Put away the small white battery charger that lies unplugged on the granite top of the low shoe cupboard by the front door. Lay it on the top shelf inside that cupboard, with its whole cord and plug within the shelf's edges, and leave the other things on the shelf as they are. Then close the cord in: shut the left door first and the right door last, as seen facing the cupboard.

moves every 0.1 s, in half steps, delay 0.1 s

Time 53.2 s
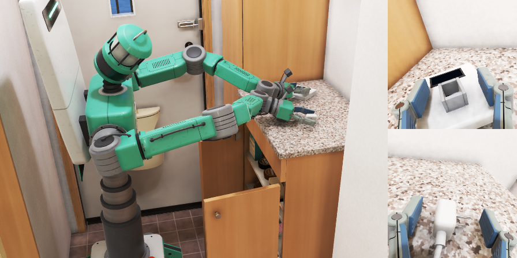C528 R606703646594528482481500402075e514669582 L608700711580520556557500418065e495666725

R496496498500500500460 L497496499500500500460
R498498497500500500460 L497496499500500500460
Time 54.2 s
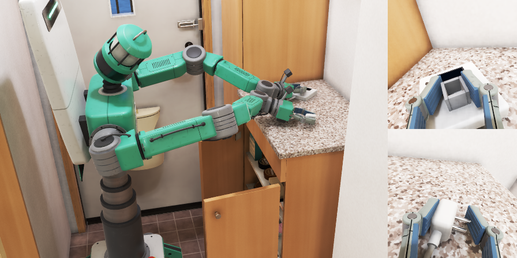C528 R606703645594528482481500402037e515669582 L608700712580521556557500418026e495666725

hold
hold
R487478494499500498500 L484478493
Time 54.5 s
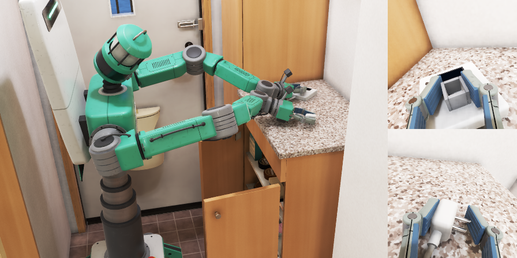C528 R606703646594528482481500402037e515669582 L608700712580521556557500418026e495666725

R475460490499498498500 L468460487500502500500
R460448485499498498500 L448446481500504500500
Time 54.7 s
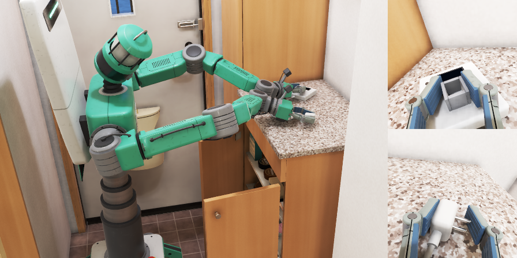C528 R604700645595527482482499402037e515668581 L606698711580521556557500418026e494665726

R446448482497496499500 L434446473499506503500
R437456478497496499500 L422454469499506503500
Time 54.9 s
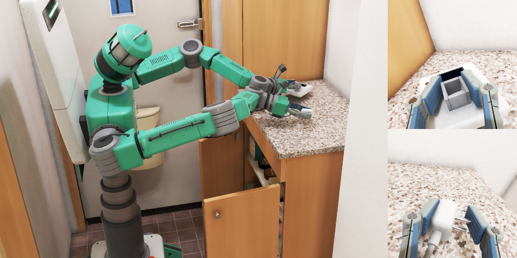C528 R600695644595527483483499401037e515663577 L600693709581521554555500417026e492661730

R431464472497496499500 L413462467499506503500
R426472473494496499500 L410472464499506503500
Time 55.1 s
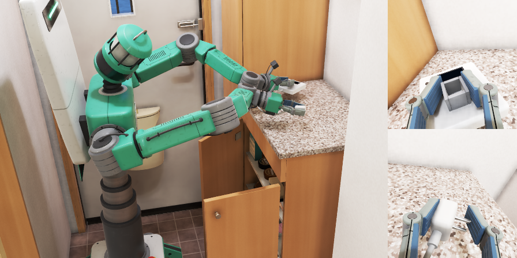C528 R592691641595526485485498401037e515658572 L591689705583523552553500415026e489655734

R426478473494496499500 L407478464499506503500
R425486474496496498500 L404484463499506503500
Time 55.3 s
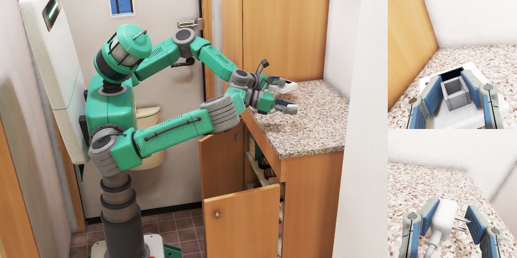C528 R584688639596525487487496401037e514654567 L581686702584524549551500414026e485651738

R425492474497496499500 L406488462499506503500
R425496474496496500500 L406494462499506503500
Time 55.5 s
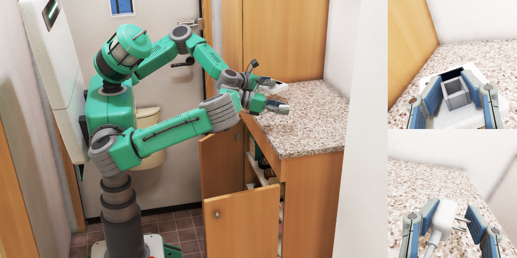C528 R576687636596524488489494401037e513651562 L571685698585525547548501412026e482648742

R424498472494496499500 L404498463499506503500
R425504474496496498500 L406504462499508503500
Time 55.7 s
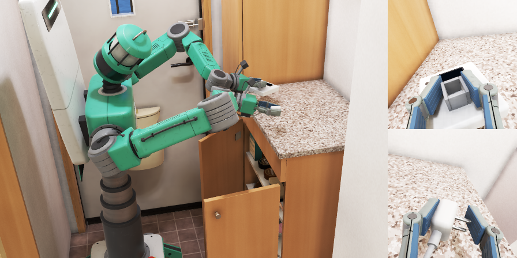C528 R568687634597524490491493401037e513649559 L561685695586526544546501411026e480646743

R425514474496496498500 L406512462499508503500
R428526474494496499500 L409520463499508503500
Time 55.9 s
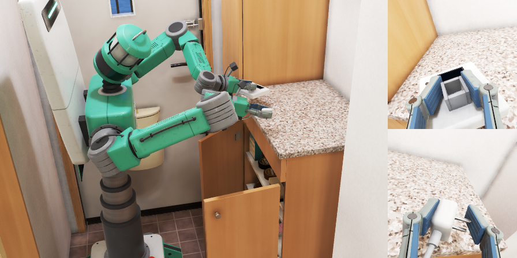C528 R560688631597523492493491401037e512647556 L551686691587527541543501410026e479645745

R432536474494496499500 L414530464499506503500
R438554475494496499500 L421548464499506503500e514492470
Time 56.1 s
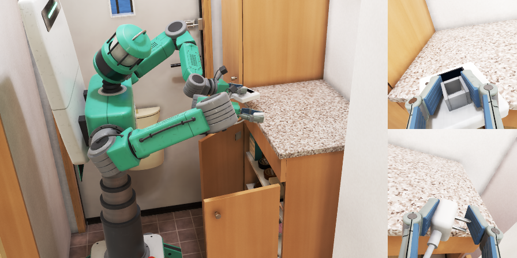C528 R552691629597522493495489401037e512647555 L541688687588528538540501408026e479644745

R447570479496496498500e505512523 L432564467499508503500e514472447
R462584484497496499500e499498543 L451574474500506504500e518472435
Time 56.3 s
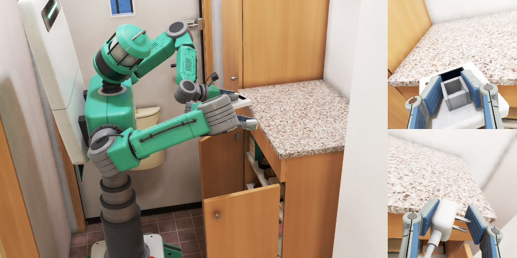C528 R546698626598521495497487401037e512649555 L533695684589528536537501407026e480644742

R474586488497498499500e504512545 L468576482500504504500e527502445
R486576492498498501500e512534530 L484568489e531530467
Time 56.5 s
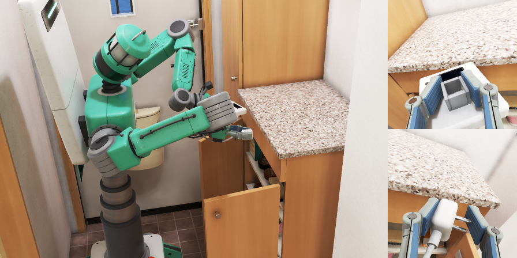C528 R542707625598520496499487401037e512649559 L528703681589529534535502406026e482640735

R495558496 L493552493e526538481
R498530497 L495526496500502500500e513522490
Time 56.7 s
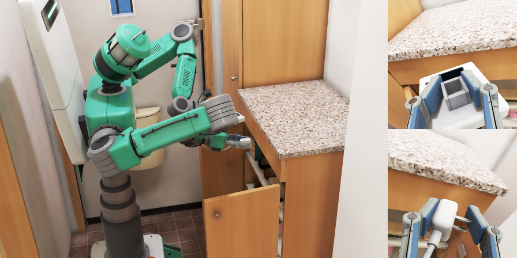C528 R541714624598520497499486401037e514652563 L527709681589530533535502406026e485643730

L496506498
hold
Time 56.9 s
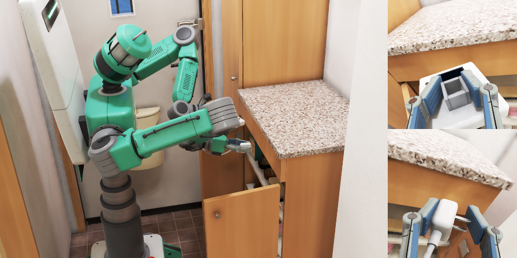C528 R542718624598520497500486401037e514655564 L527713680590530533534502406026e487646729

L497496499
hold
hold
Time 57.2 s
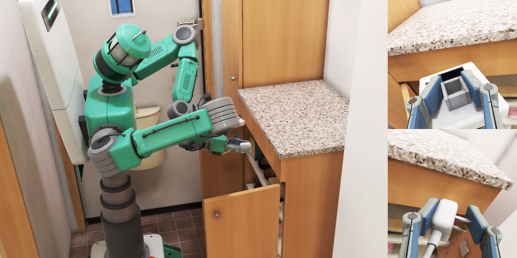C528 R541718624598521497500486401037e514655564 L527713680590530533534502406026e487646729

R498498501
hold
hold
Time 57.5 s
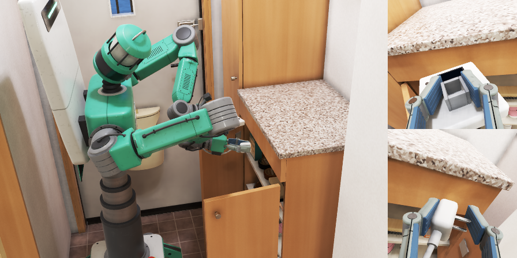C528 R542718624598521497500486401037e514655564 L527713680590530533534502406026e487646729

hold
R497500499 L497500499
R497510499e500516500 L497510499e500516500
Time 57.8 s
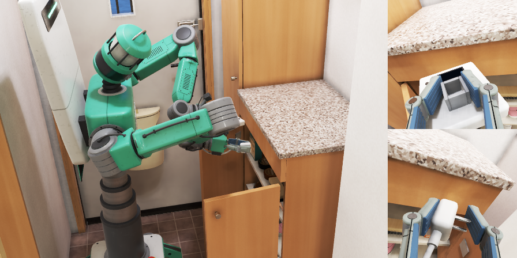C528 R542718624598521497500486401037e515655564 L527713680590530533534502406026e487646729

R498526501e500532500 L499526498e500532500
R500542500e501544502 L499540498e502544499
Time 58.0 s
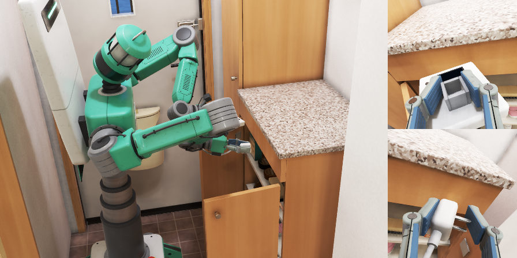C528 R541719624598521497500486401037e515656564 L527714680590530533534502406026e487647729

R499546498e502548503 L497546499e503548498
R497542499e501544502 L496542498e502546499
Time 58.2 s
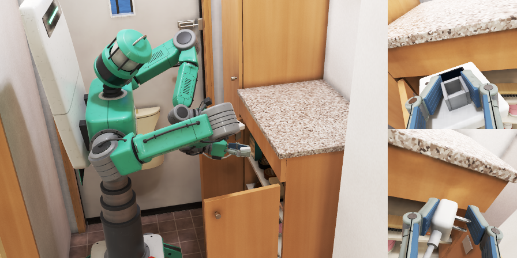C528 R542724624598521497500486401037e515661565 L527719680590530533534502406026e487652729

R497538499e500542500 L496538498e500544500
R497536499e502542499 L497536499e499542503
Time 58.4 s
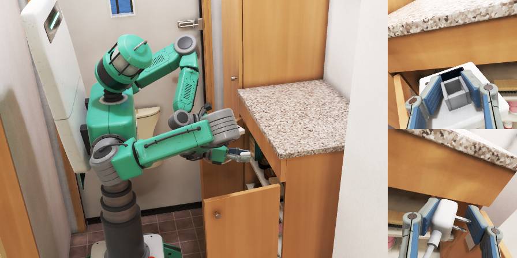C528 R542730624598521497500486401037e515666565 L527725680590530533534502406026e487657729

R499534498e501540497 L497534499e499538503
R499534498e499538498 L499532498e498538501
